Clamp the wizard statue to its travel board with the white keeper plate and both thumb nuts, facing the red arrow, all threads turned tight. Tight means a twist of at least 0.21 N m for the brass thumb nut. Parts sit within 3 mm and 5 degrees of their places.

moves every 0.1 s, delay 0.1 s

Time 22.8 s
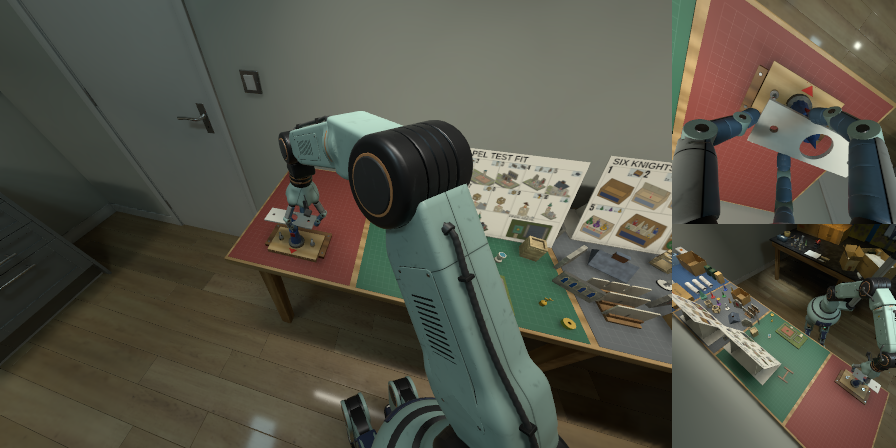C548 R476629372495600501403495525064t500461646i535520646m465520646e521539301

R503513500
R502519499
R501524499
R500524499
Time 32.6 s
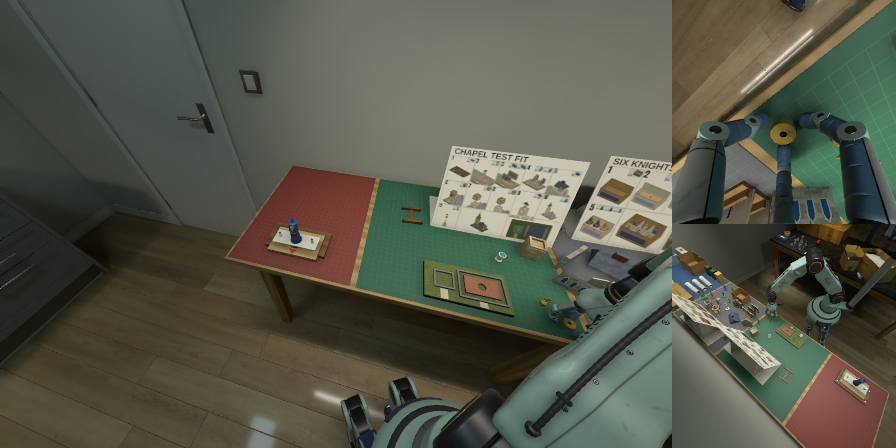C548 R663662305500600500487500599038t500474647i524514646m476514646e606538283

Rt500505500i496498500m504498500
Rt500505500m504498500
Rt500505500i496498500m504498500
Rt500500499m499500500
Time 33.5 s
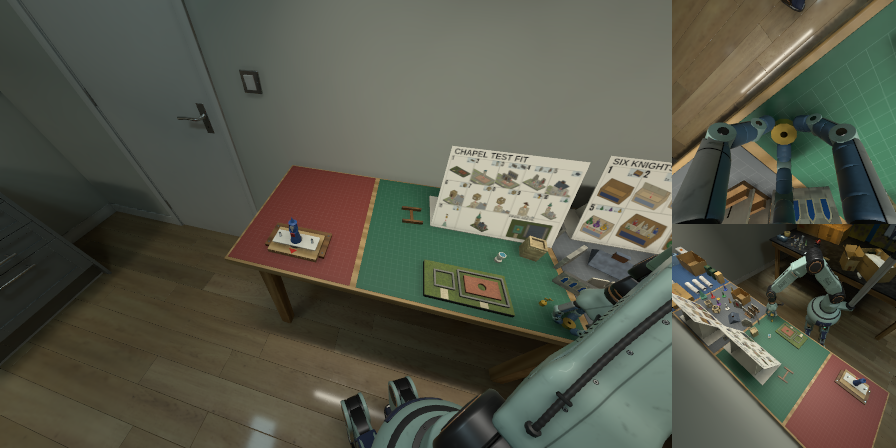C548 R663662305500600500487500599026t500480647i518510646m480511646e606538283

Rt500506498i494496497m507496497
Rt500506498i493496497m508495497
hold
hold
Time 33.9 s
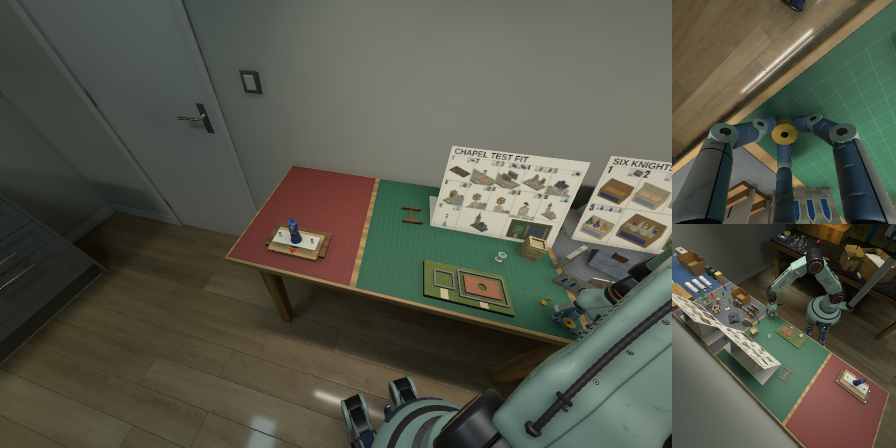C548 R663662305500600500487500599025t500481647i517510646m481511646e606538283

R500492500
R499482500
R497467501500499500500
R493454503500498500500
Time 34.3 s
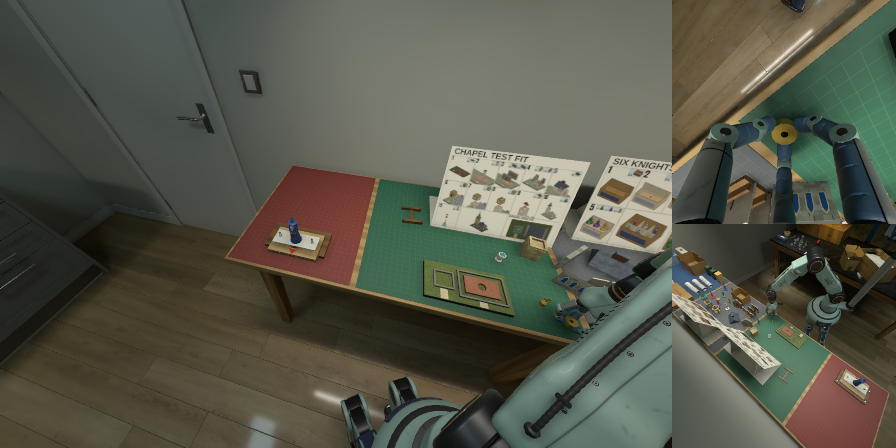C548 R663658305500600500487500599025t500481647i517510646m481511646e604536282

R483448506500496500500t500507497m508496497
R473452510500494500500t500508496i492495496m509495496
R462461515500491500500t500509496i491494495m511494495
R453473518499489501500i490494495
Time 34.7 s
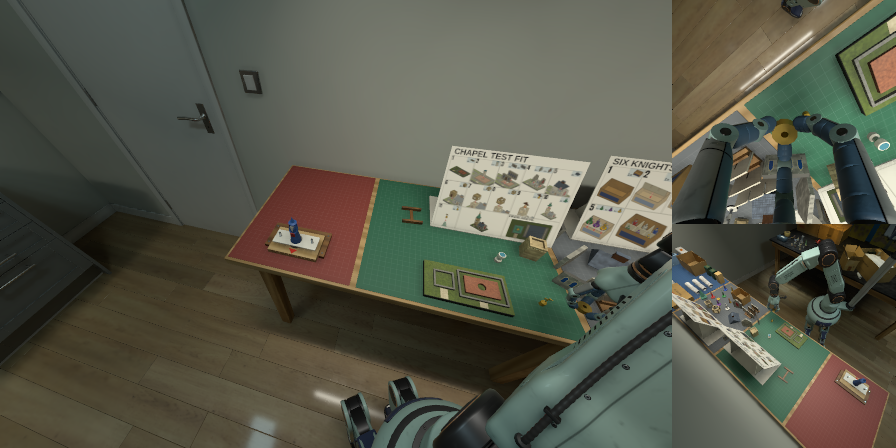C548 R656637308500600500481500598024t500481646i517510646m482512646e590525278

R447484519499487501500
R445493520500487500500
R444498521500487501500
R443500521500486501500
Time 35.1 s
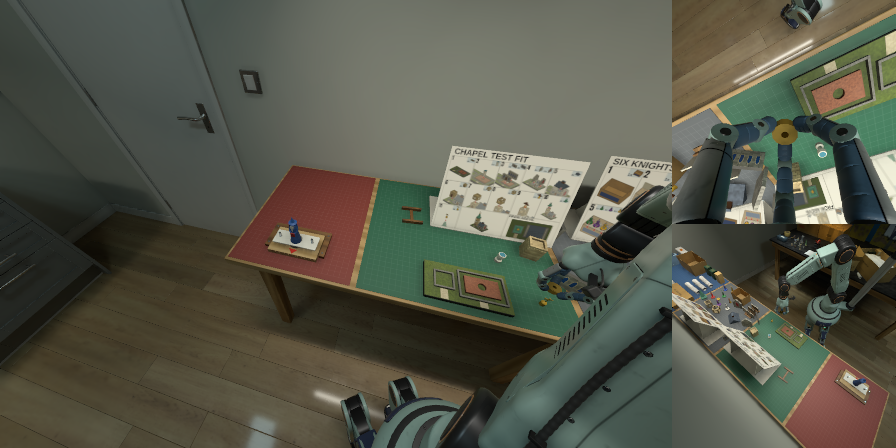C548 R634629316501600500463501593024t500482646i517510646m482512646e573518275

R443500521500486501500
R444500521500487501500
R444500521501487501500
R443500521501486501500
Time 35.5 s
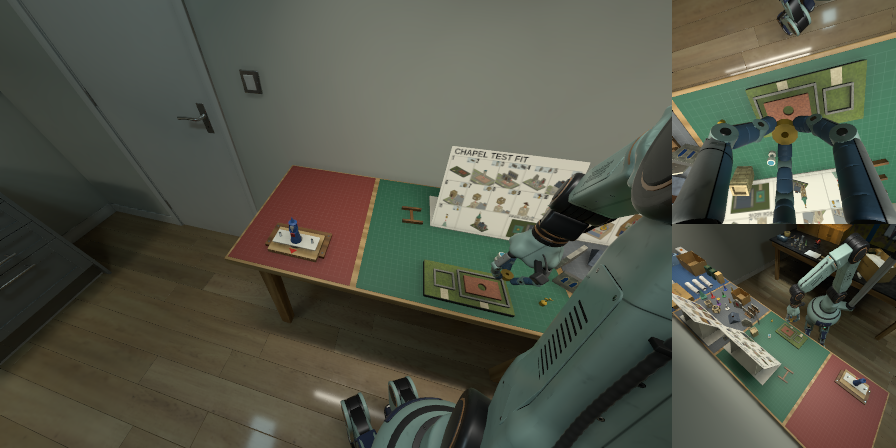C548 R609629325501600499445501584024t500482646i517510646m482512646e562515273

R444500520500487501500
R443500521500486501500
R443501522500486502500
R444501522500487502500
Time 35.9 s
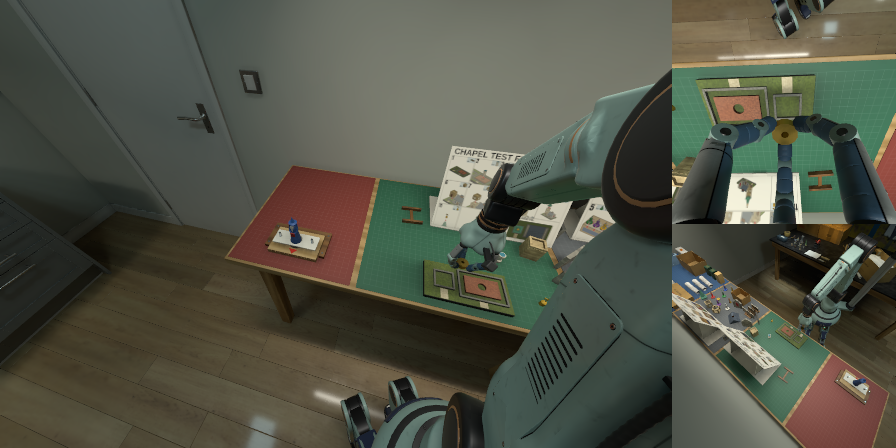C548 R584629334501600500429501571024t500482646i517510646m482512646e554514271

R444500521500487501500
R443500521501486501500
R442500522501486501500
R443501522500487501500
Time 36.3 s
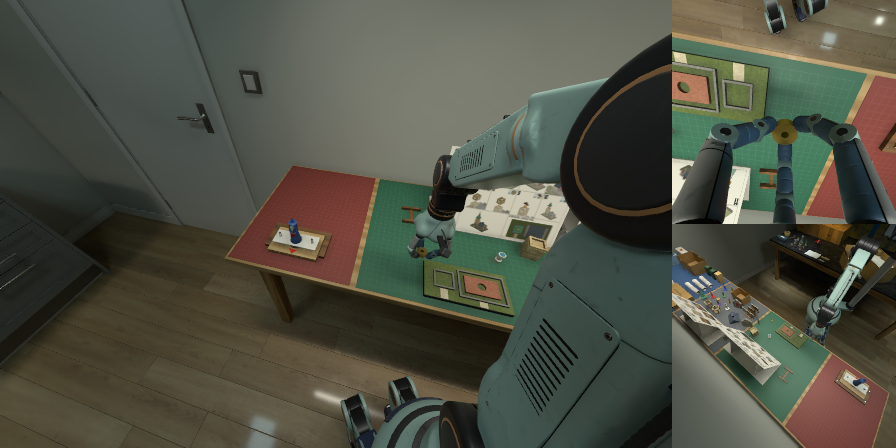C548 R559629343501600500416501555024t500482646i517510646m482512646e550515273

R444501522500487501500
R443501522500486502500i490495496m511494495
R442501521500486502500
R443501522501487501500
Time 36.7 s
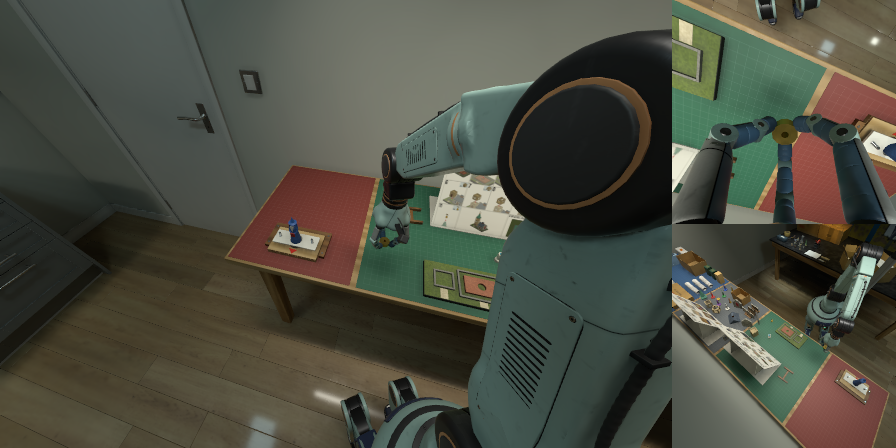C548 R534629352501600499407501536024t500482646i517510646m482512646e545518280

R443501522501487501500
R443501522500486501500
R444501521500487501500
R445501520500487501500
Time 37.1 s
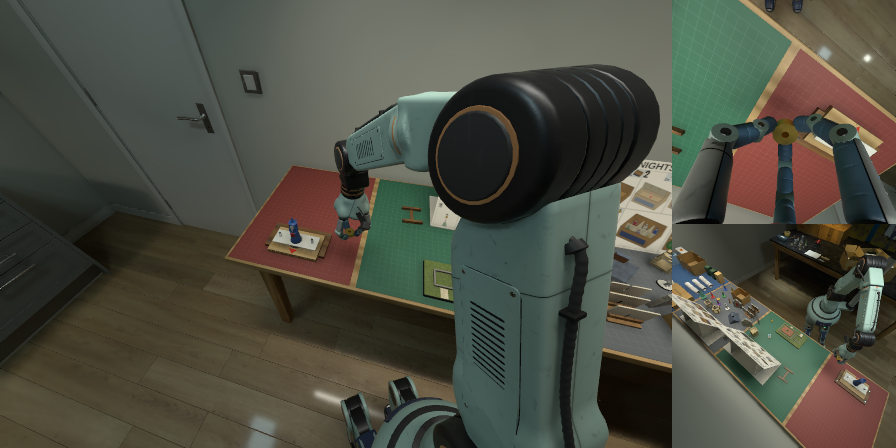C548 R509629361501600500401501517024t500482646i517511646m482512646e536525290

R449505519500488501500
R456511517501490501500
R467520513501492501500
R478529508500494501500
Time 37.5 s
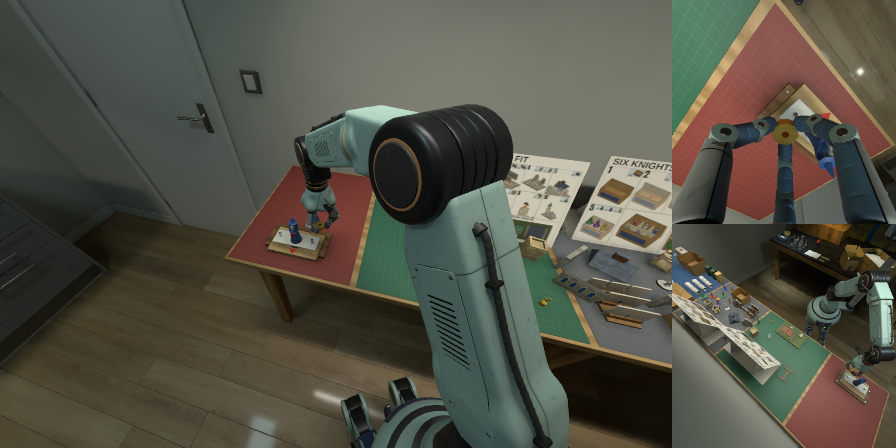C548 R487631369501600500400501499024t500482646i517511646m482512646e525535299

R488532505
R496530502
R499519500
R500509500
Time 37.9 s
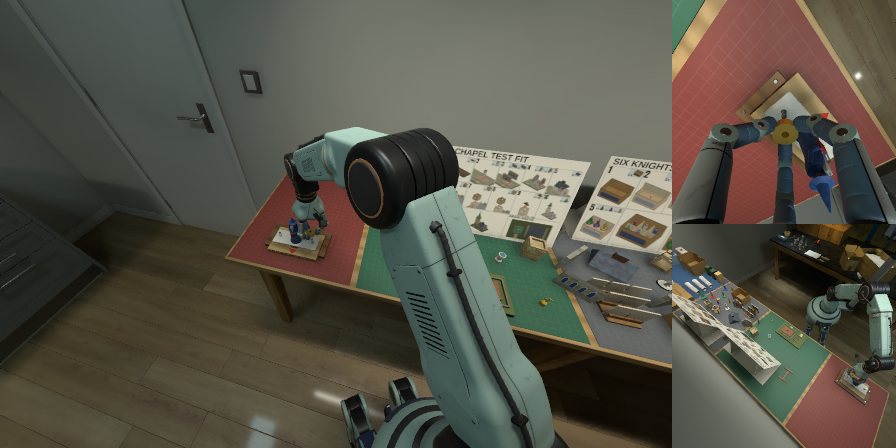C548 R480644371500600499400500494024t500482646i517511646m482512646e520543305

hold
R501502500
hold
R500500500t501509496i489495495
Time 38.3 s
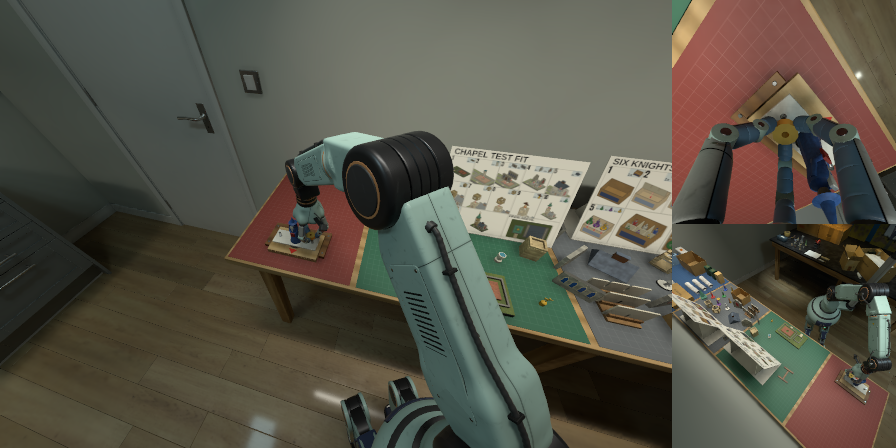C548 R480646371500600500400500494024t500482646i517511646m482512646e520543305

hold
hold
R501501501
R501503501
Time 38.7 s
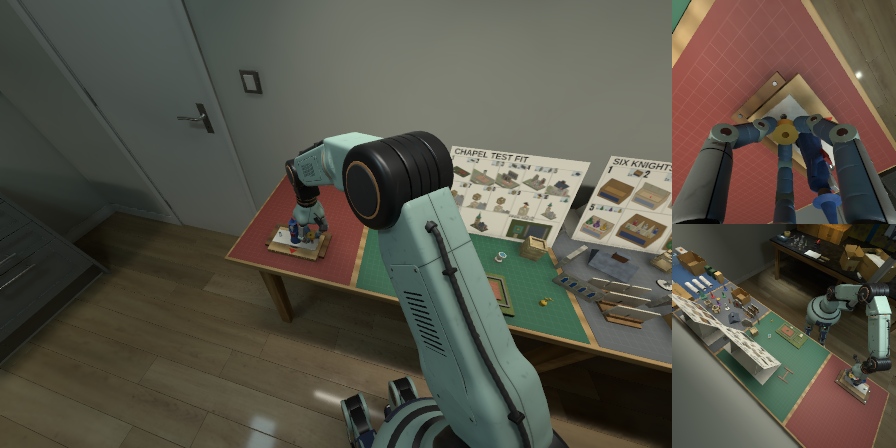C548 R480646371500600500400500494024t500482646i517511646m482512646e520543305

R501504501
R500503500
R500504500
R500504500
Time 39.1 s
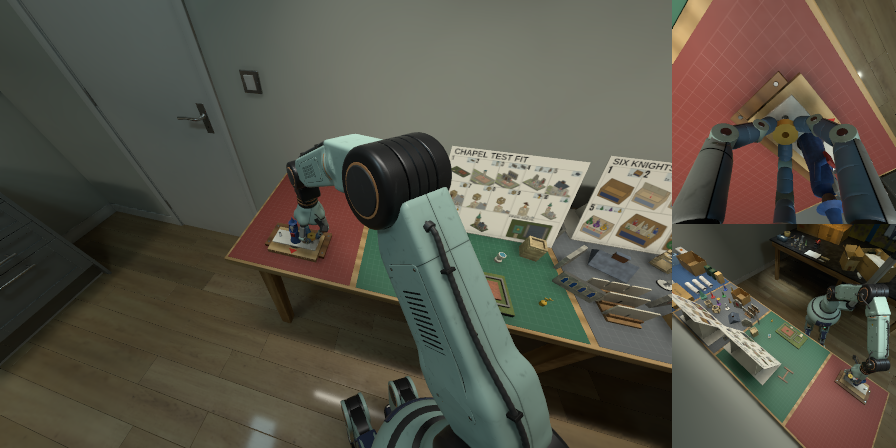C548 R480648371500600500400500494024t500482646i517511646m482512646e519544306

R500503500
hold
hold
hold
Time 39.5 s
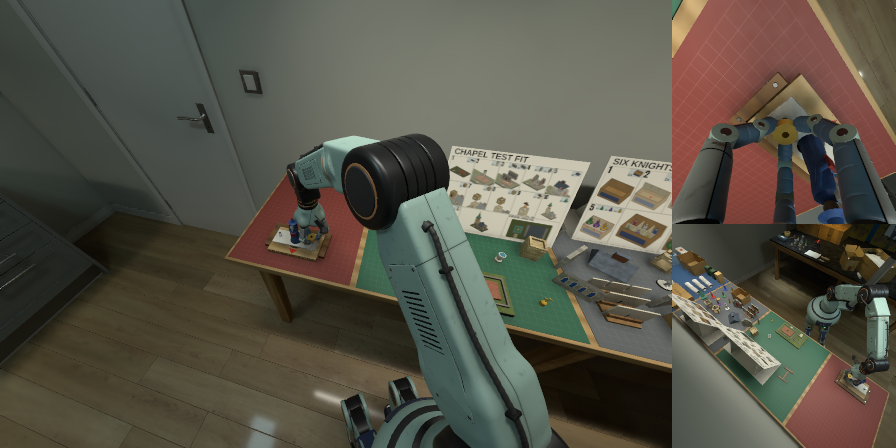C548 R480649371500600500400500494024t500482646i517511646m482512646e519545306

R500504500
R500507500
R500507500500503500500
R500504500500507500500
R500502500500515500500
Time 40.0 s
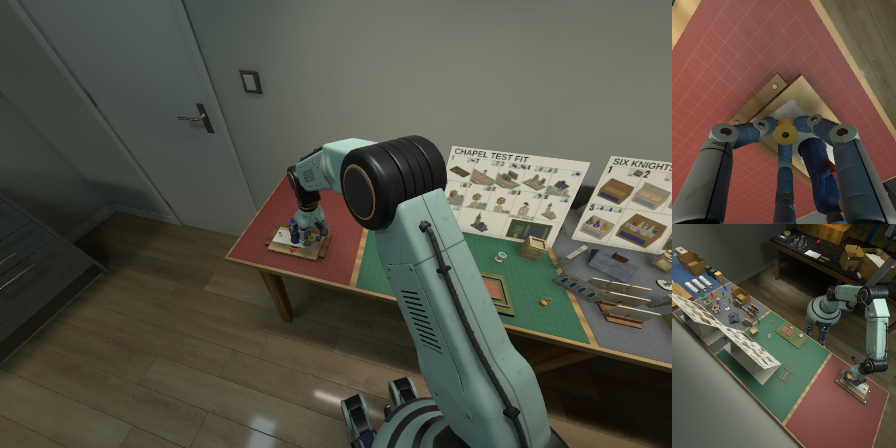C548 R480652371500600500400500496024t500482646i517511646m482512646e519545307

R500501500500523500500t501508497i490496496
R500501500500528500500
R500500500500530500500
R500501500500529500500
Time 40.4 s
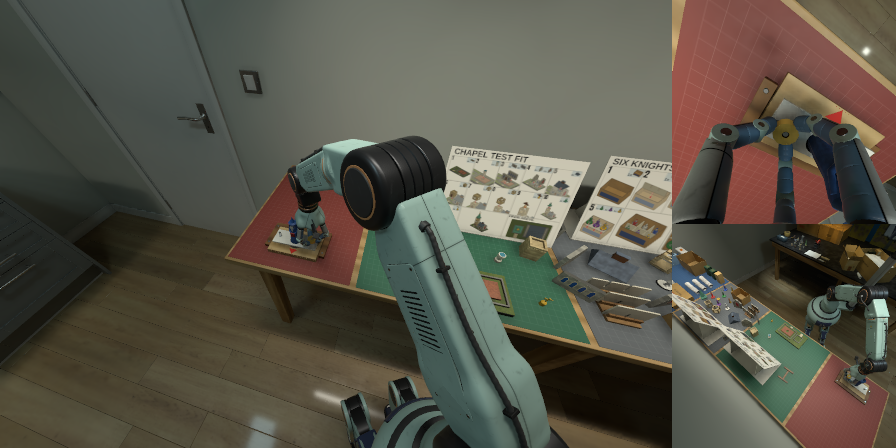C548 R480652371500600500404500527024t500482646i518511646m483512646e519546307

R500501500500527500500
R500501500500521500500
R500501500500513500500
R500501500500506500500
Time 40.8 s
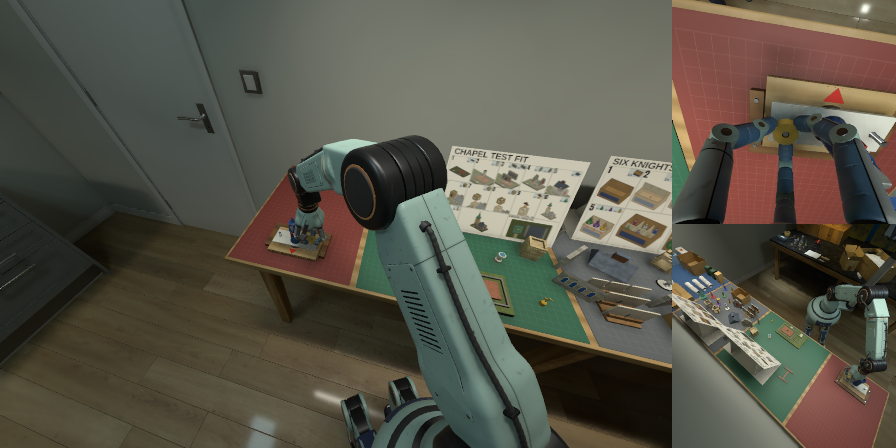C548 R480652371499600500421500562024t500482646i518511646m483512646e519545307

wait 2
Rt501506497i492498497m508495497
Rt500502499i497499499m503498499
Rt500499500i501500500m499500500
Rt500497500i503501500m497501500
Rt500496500i503502500m496502500
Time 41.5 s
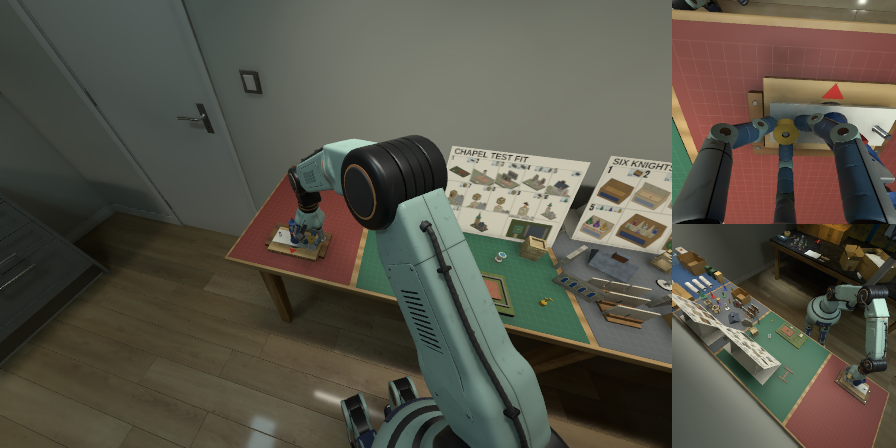C548 R480652371499600500425499566027t500481646i519511647m482513646e519545307

hold
Rt500496500i501501500m499500500
Rm500499500
R500499500m500498500
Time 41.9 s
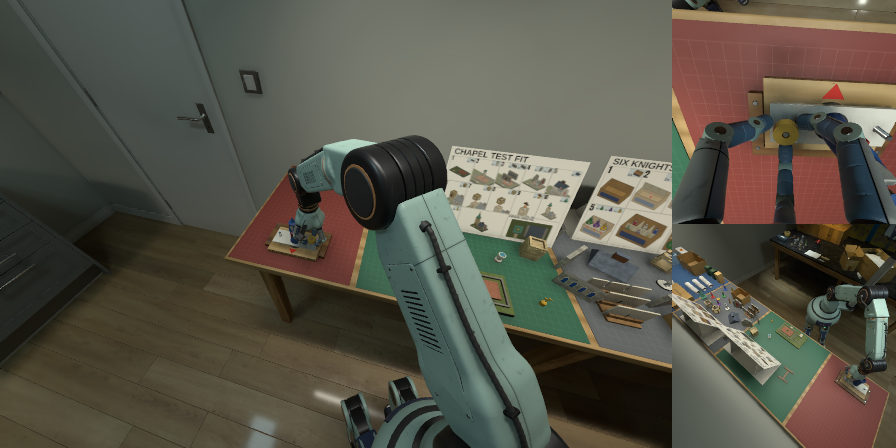C548 R480652371499600500425500566034t500476646i521513647m479514646e519545307

R500497500500496500500
R499495500500491500500
R499493500500486500500
R499491500500482500500
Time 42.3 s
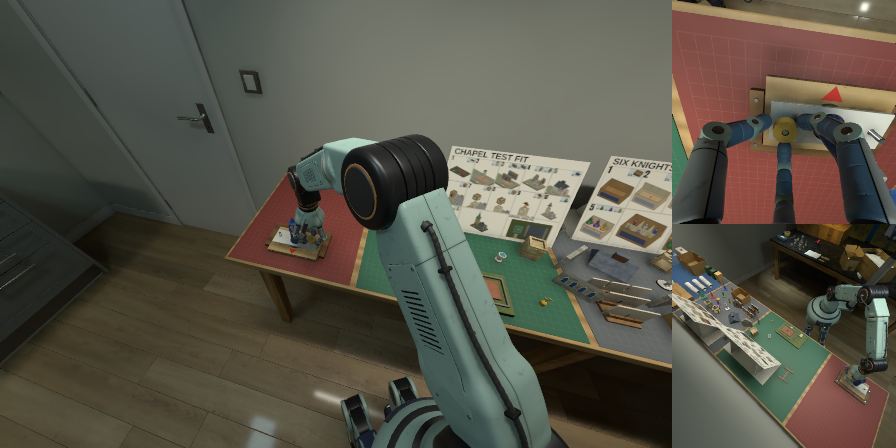C548 R480651371499600500419500559034t500475646i521513647m479513646e519545307

R499491500500479500500
R499493500500477499500
R499495500500475499500
R499498500500475500500
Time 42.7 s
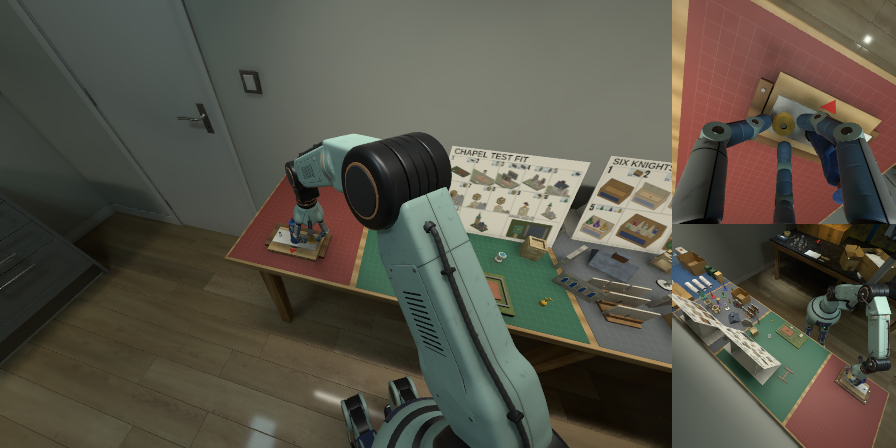C548 R480647371500600500404500529034t500475646i521513647m479513646e519544306

R500499500500479501500
R501500500500487500500
R501500500500494500500
hold
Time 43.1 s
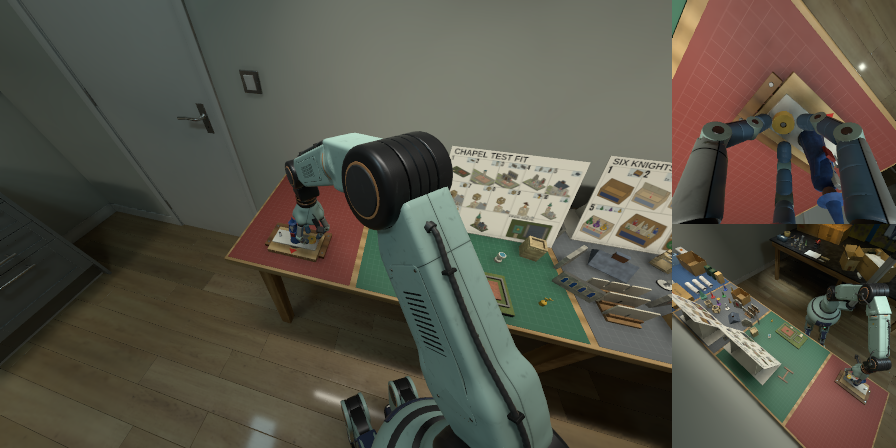C548 R480647371500600500400500503034t500475646i521513647m479513646e519543305

hold
Rt500504500i496497500m504497500
hold
Rt500504500i496497500
Rt500504500i496497500m504498500
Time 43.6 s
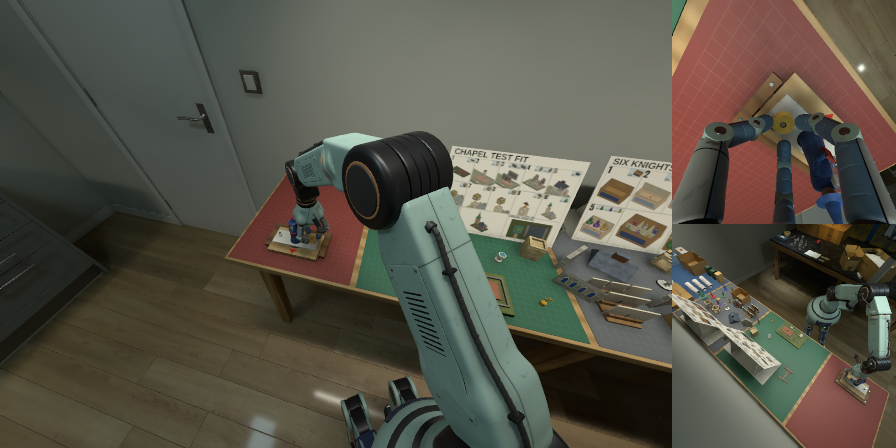C548 R480647371500600500400500502028t500478646i519511647m481511646e519543305

Rt500504500
Rt500502499i496498498m504498498
Rt500502500i499499500m502499500
Rt500502499i496498498m503498498
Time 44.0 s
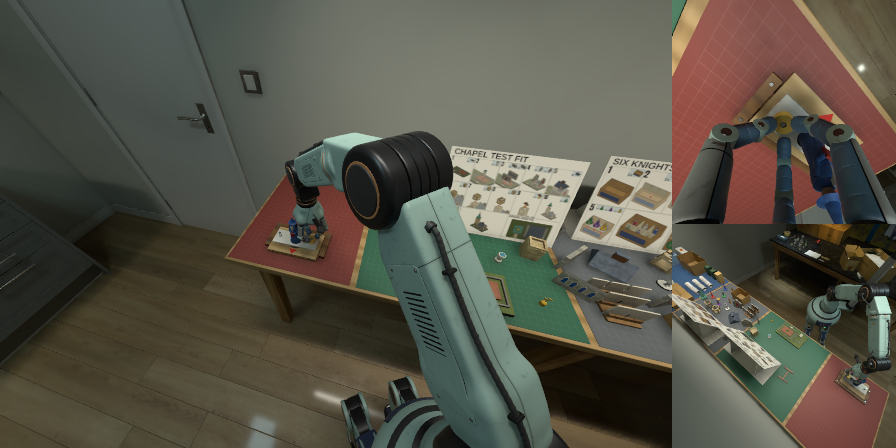C548 R480647371500600500400500502018t500482646i514508646m485509646e519543305

Rt500505498i493496497m507496497
Rt500499501i501501501m499501501
R500501500500496500500t500501500i499500500m501499500
R500504500500475500500t500503499i496498498m504498498
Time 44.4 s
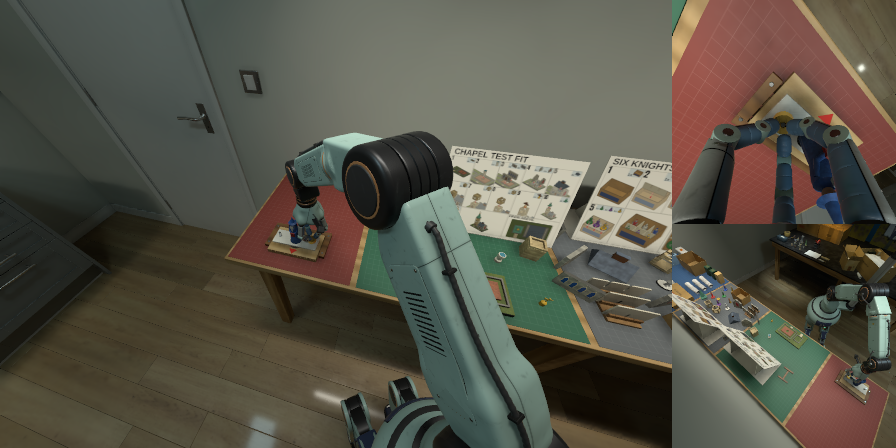C548 R480647371500600500400500501012t500485646i512507645m488507645e519543305

R500506500500462500500t500499501i502501501m498501501
R500507500500493500500
R500506500500535500500
R501506500500556499500i504503502m496502502
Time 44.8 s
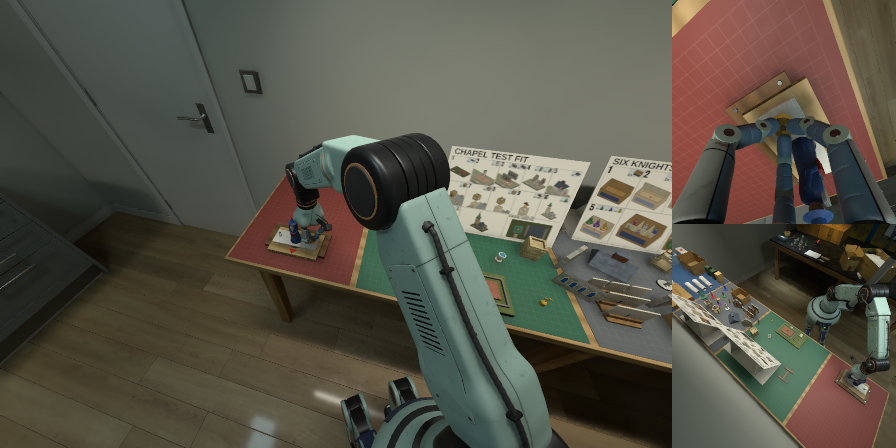C548 R480649371500600500401500484011t500485646i511506645m489507645e519544306

R501505500500559499500t500498501m495502503
R500504500500560500500i505504503
R500501500500552500500i505504503m494501503
R501499500500511500500t500498500i506504503m493501503
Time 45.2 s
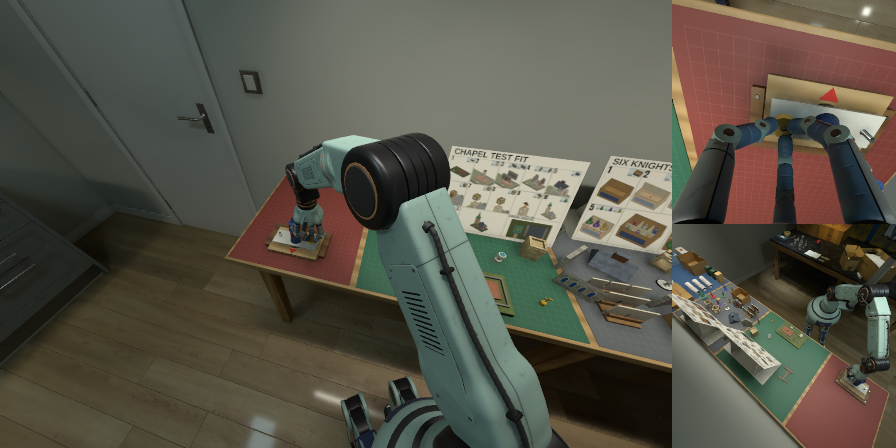C548 R480649371500600500423499564013t500483647i512506645m489508645e519544306

R500497500500467500500t500499500i505504503m492501503
R500497500499446500500t500501500i501501501
R500499500499441500500t500501500i498499499m498500501
R500502500500441500500m503499499
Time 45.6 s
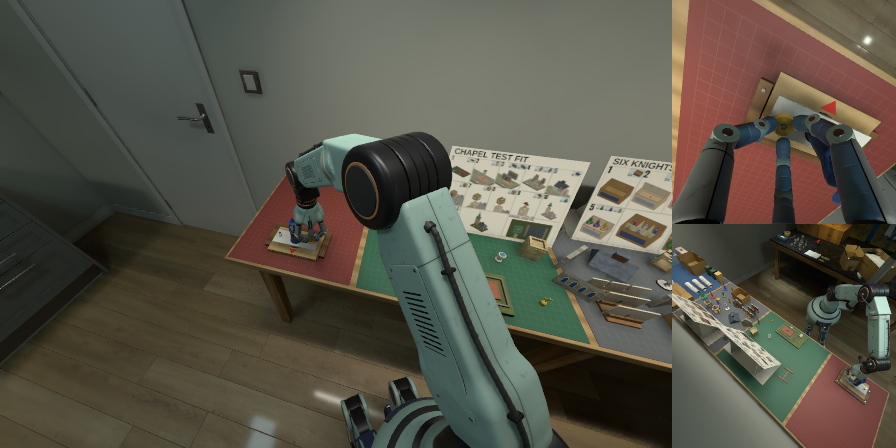C548 R480648371500600500402500522022t500483647i517510648m482509648e519544306

R500504500500449500500
R500505500500492500500
R500506500500535500500m502500499
R500505500500555500500
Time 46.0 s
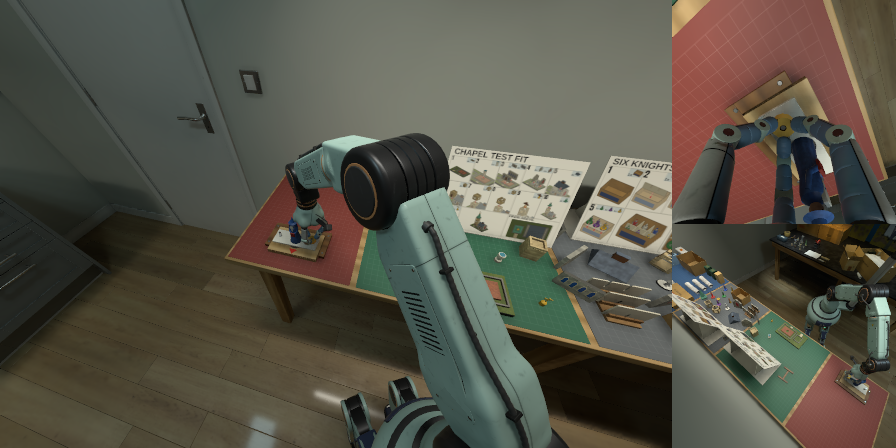C548 R480649371500600500401500484018t500483647i515509647m485509647e519544306

R501504499500559499500
R501503499500561499500
R500500499500552500500i499499500m500498500
R500498499499510500500m500497500
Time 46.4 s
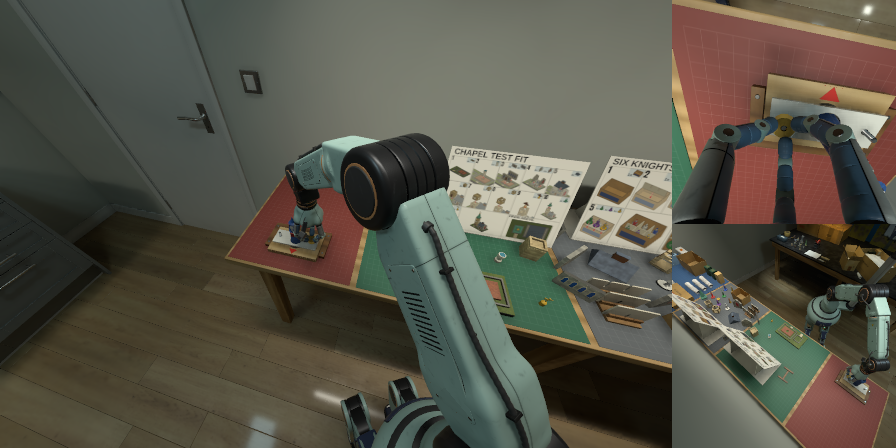C548 R480649371500600501424500565019t500483647i515509647m486510646e519544306

R501496500499466500500
R500496500500447500500m501497500
R500498500500442501500m501499500
R500502500500440501500m500501500
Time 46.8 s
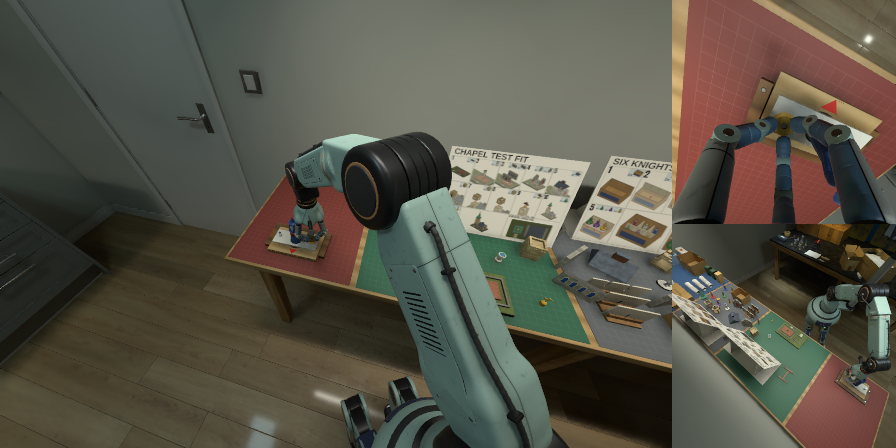C548 R480648371500600500403500522017t500483647i514508647m485507647e519544305

R500505500500449500500m500501500
R500506500500492499500
R500507500500535500500
R500506499500555500500m499502501
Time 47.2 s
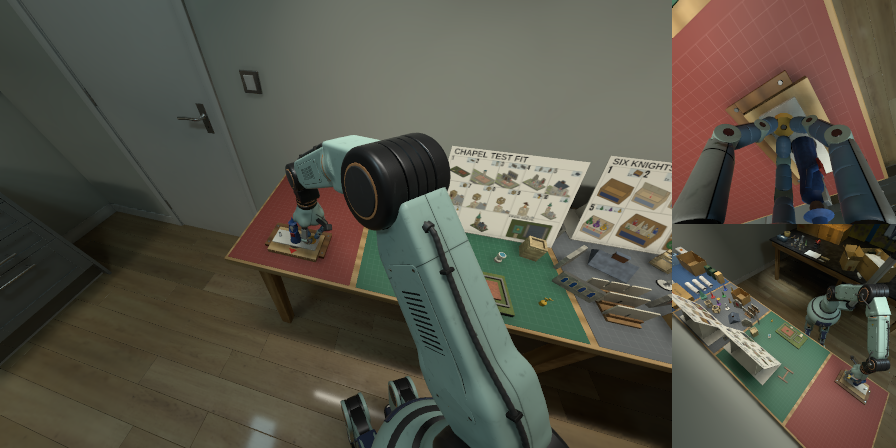C548 R480649371500600501401500483016t500483647i514508647m487507645e519544306

R501506499499560499500i500501500
R501504499499560499500m497501502
R500502499499551500500m497501503
R500499499499510500500i500501500m496500503
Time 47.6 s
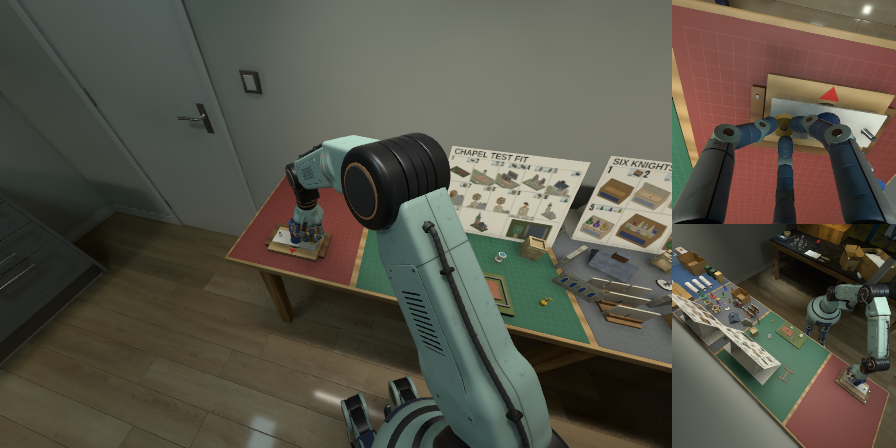C548 R480649371500600501424500565017t500483647i514508646m488509645e519544306

R501497500499466500500m496499503
R501498500500446500500m496499502
R500499500500441500500
R499501500500441500500m501499499
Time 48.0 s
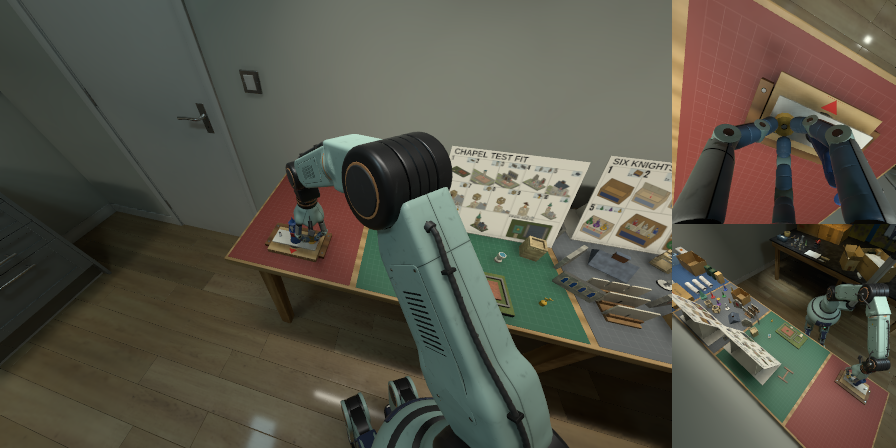C548 R480648371500600500402500522019t500483647i514509646m484509648e519544305

R500504500500449500500
R500506500500491500500m502500499
R500506500500536500500
R500506500500555500500
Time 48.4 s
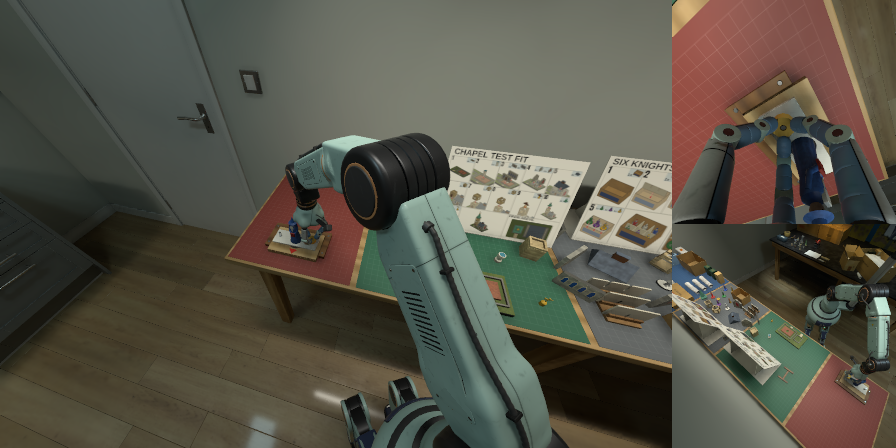C548 R480649371500600500401500483018t500483647i514508646m486509647e519544306

R501505499499560499500
R501503499499561499500m499499500
R501501499500553500500
R500498499500511500500
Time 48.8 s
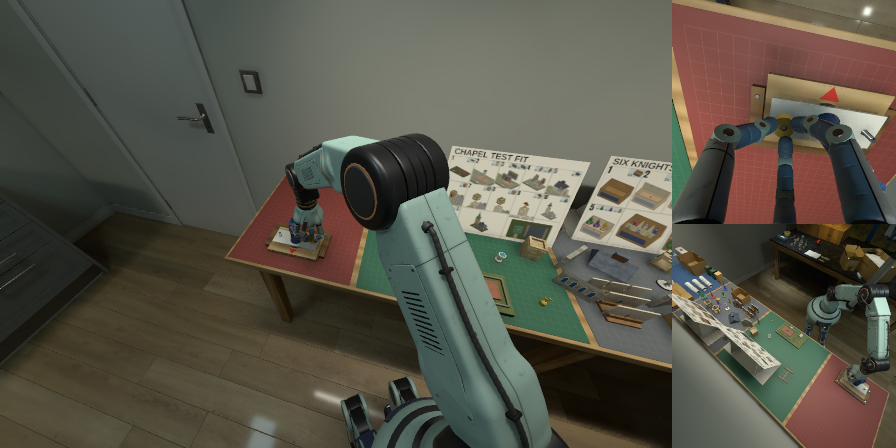C548 R480649371500600500424500565018t500483647i515509646m486510646e519544306

R500496499499466500500m499497501
R500497500499446500500m500497500
R500499500500442500500m500499500
R500502500500441500500m501500500
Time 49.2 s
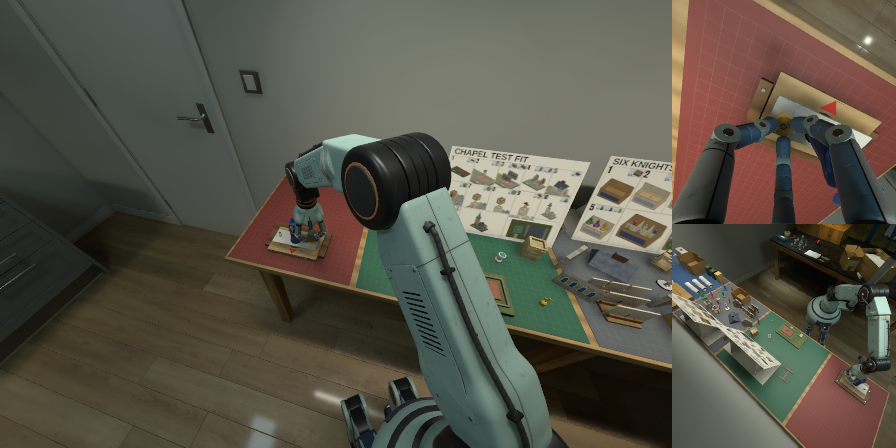C548 R480648371500600500402500522018t500483647i515509646m485507647e519544306

R500503500500449501500
R500505500500492500500m500501500
R500507500500535499500
R500507499500555500500
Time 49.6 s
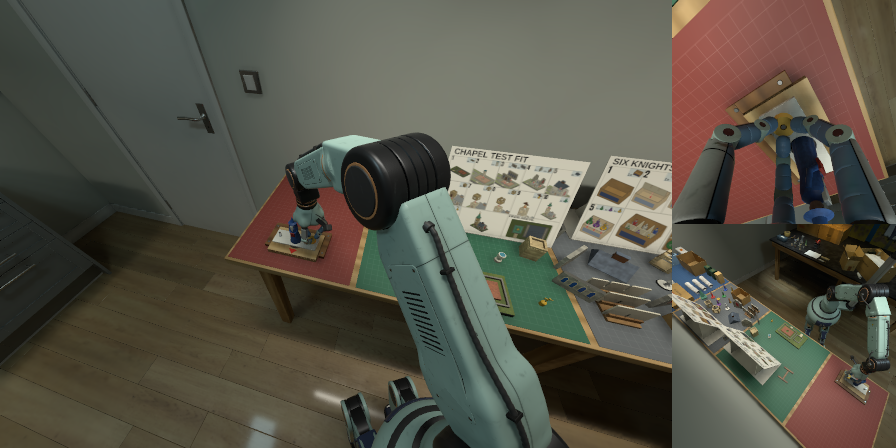C548 R480649371500600501401500484017t500483647i515509646m486507646e519544306

R501506499499560500500m499501501
R501504499499560500500m498501502
R501502499499552499500m498501502
R501499499499510500500
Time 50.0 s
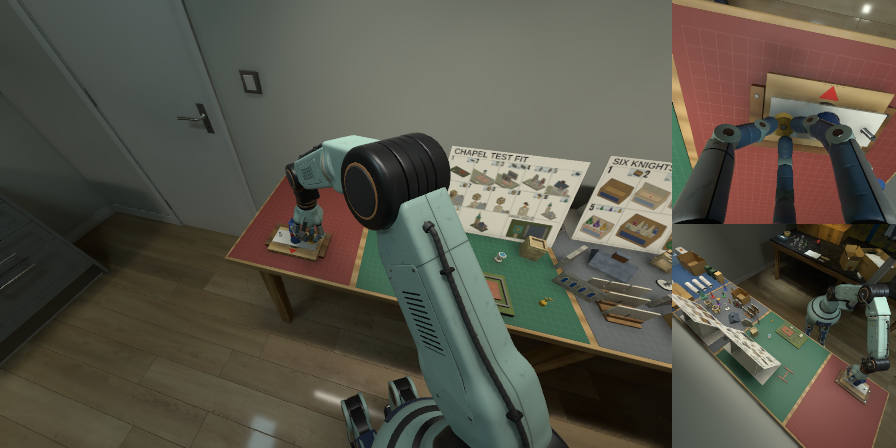C548 R480649371500600501424499564017t500483647i515509646m487510645e519544306

R501497499499466500500m497499502
R500497500499446500500m497499502
R499499500500442500500m500499500
R500502500500441500500
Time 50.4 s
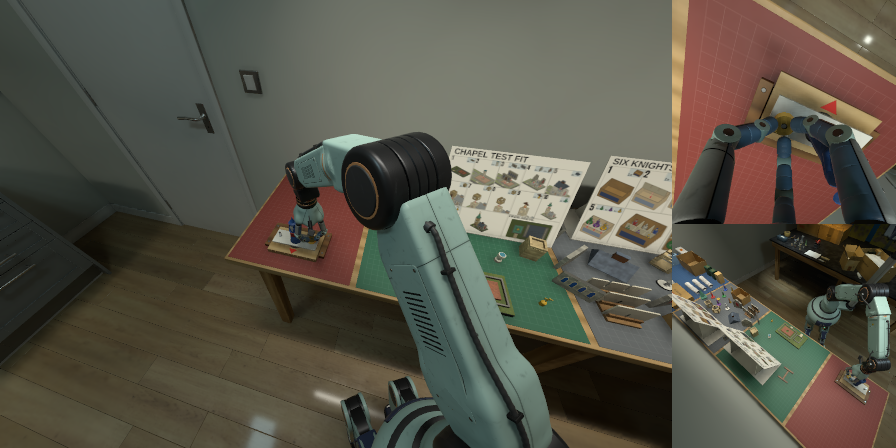C548 R480648371500600500402500521019t500483647i515509646m484509648e519544306

R500504500500450500500
R500506500500491500500
R500506500500535500500
R500505500500555500500
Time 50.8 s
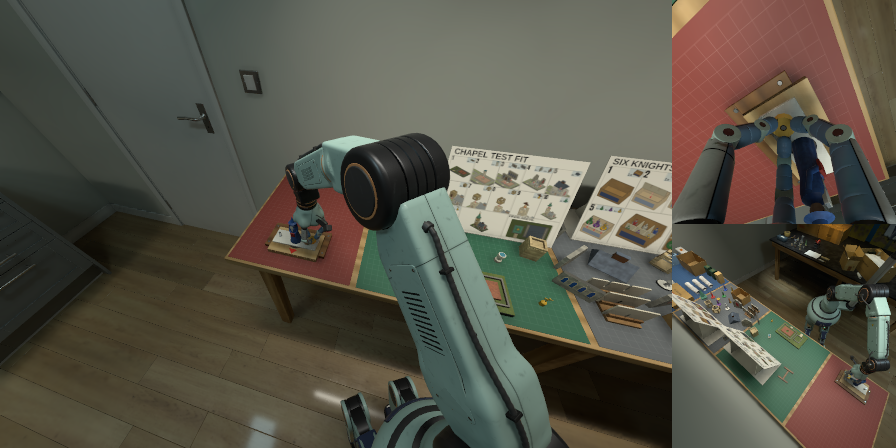C548 R480649371500600500401500484018t500483647i515508646m486509647e519544306

R501505500499560500500
R501503499499560500500m500499500
R500501499500553499500
R500498499500511499500
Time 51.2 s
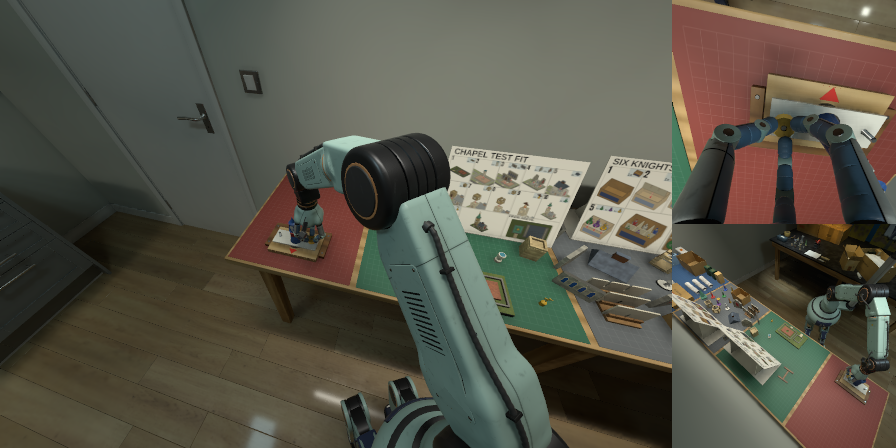C548 R480649371499600500423499564018t500483647i515508646m486510647e519544306

R500496500499467500500i499500501
R500497500499446501500
R500499500500445500500
R500499500500466500500
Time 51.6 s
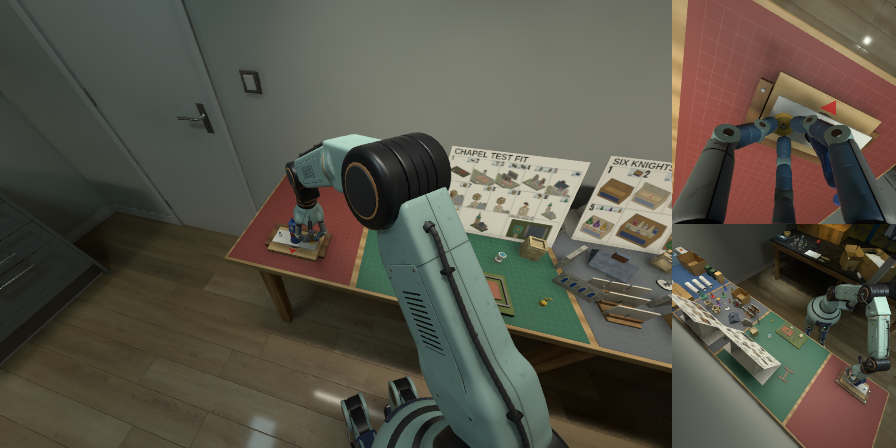C548 R480648371500600500403500522018t500483647i515508647m485508647e519544306

R500500500500489500500i500500499
R501500500500498500500
hold
R500500500
